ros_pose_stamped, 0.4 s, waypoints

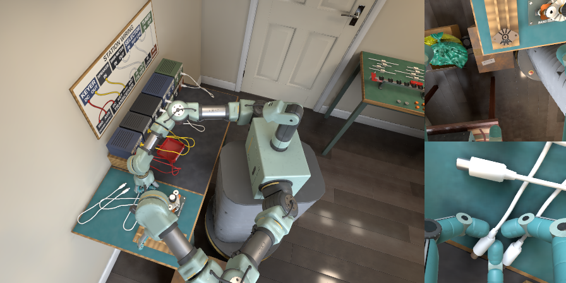R 582 -25 -1, 0 0 -100, 95 -31 0, 17, tips 0 -16 132, 14 8 132, -15 9 132. L 458 283 310, 0 0 -100, 0 -100 0, 142, tips 0 82 147, 71 -41 147, -71 -41 147. Base. Camera 352 508 1190, -8 -55 -83, -100 6 5
right_pose: {position: {x: 0.5816, y: -0.0249, z: -0.0008}, orientation: {x: -0.810, y: -0.587, z: 0.001, w: 0.000}}
right_gripper: {position: 0.0167}
right_thumb: {thumb_x: 0.0000, thumb_y: -0.0160, thumb_z: 0.1325}
right_index: {index_x: 0.0137, index_y: 0.0080, index_z: 0.1323}
right_middle: {middle_x: -0.0147, middle_y: 0.0087, middle_z: 0.1325}
left_pose: {position: {x: 0.4575, y: 0.2825, z: 0.3100}, orientation: {x: 1.000, y: 0.001, z: -0.001, w: 0.001}}
left_gripper: {position: 0.1421}
left_thumb: {thumb_x: 0.0000, thumb_y: 0.0820, thumb_z: 0.1466}
left_index: {index_x: 0.0711, index_y: -0.0410, index_z: 0.1465}
left_middle: {middle_x: -0.0711, middle_y: -0.0410, middle_z: 0.1465}
base: {forward: 0.0000, left: 0.0000, turn_left: 0.000}

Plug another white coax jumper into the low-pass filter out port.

right_pose: {position: {x: 0.5816, y: -0.0246, z: -0.0022}, orientation: {x: -0.810, y: -0.587, z: 0.002, w: 0.001}}
right_gripper: {position: 0.0146}
right_thumb: {thumb_x: 0.0000, thumb_y: -0.0183, thumb_z: 0.1324}
right_index: {index_x: 0.0076, index_y: 0.0049, index_z: 0.1322}
right_middle: {middle_x: -0.0158, middle_y: 0.0087, middle_z: 0.1324}
left_pose: {position: {x: 0.4578, y: 0.2826, z: 0.3099}, orientation: {x: 1.000, y: 0.001, z: -0.001, w: 0.001}}
base: {forward: 0.0001, left: 0.0000, turn_left: 0.000}
